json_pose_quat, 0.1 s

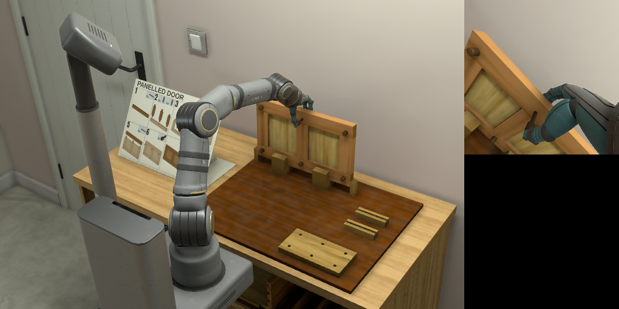R 631 36 240, 15 0 -99, 99 -1 15, 53, tips 13 8 105, 20 74 106, 6 74 105. Base. Camera -887 -927 1269, 65 53 -54, 60 -80 -6
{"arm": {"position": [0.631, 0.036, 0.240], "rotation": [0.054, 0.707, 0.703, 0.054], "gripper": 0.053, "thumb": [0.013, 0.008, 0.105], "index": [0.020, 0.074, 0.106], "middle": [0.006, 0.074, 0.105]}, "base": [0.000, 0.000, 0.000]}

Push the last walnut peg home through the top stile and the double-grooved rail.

{"arm": {"rotation": [0.055, 0.707, 0.703, 0.055], "gripper": 0.038, "thumb": [0.014, 0.030, 0.101], "index": [0.019, 0.064, 0.105], "middle": [0.005, 0.062, 0.103]}}
